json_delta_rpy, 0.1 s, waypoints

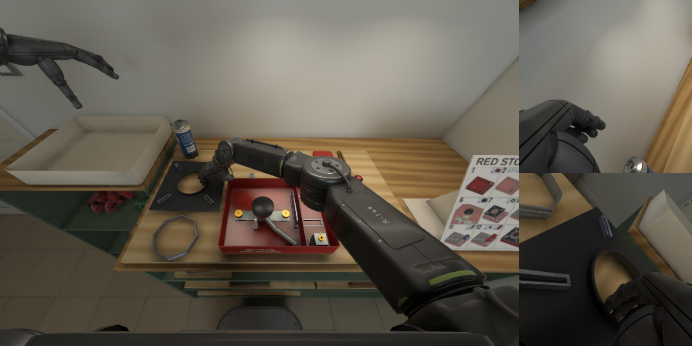R 550 181 39, 9 -1 -100, 2 100 -1, 52, tips 11 5 106, 18 69 105, 3 69 105, -10 72 102, -23 67 92. L 522 362 407, 26 -16 -95, -81 50 -31, 81, tips 13 10 103, 18 -89 104, 3 -90 105, -11 -90 102, -24 -88 86. Base. Head 0 48. Camera 132 3 566, 67 0 -74, 0 -100 0

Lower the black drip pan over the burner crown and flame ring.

{"right": {"position": {"x": 0.6, "y": -0.5, "z": 10.8}, "rotation": {"roll": 0.8, "pitch": -0.1, "yaw": 0.1}, "grip": 0.45, "thumb": {"thumb_x": 4.1, "thumb_y": 38.6, "thumb_z": -7.4}, "index": {"index_x": -0.3, "index_y": -20.2, "index_z": -3.8}, "middle": {"middle_x": 0.0, "middle_y": -10.7, "middle_z": -2.7}, "ring": {"ring_x": 0.0, "ring_y": -5.2, "ring_z": -0.2}, "little": {"little_x": 0.0, "little_y": -0.3, "little_z": 0.0}}, "left": {"position": {"x": 0.9, "y": -0.9, "z": 0.0}}, "base": {"forward": -0.2, "left": 0.3, "turn_left": 0.0}, "head": {"pan": -0.7, "tilt": 0.0}}
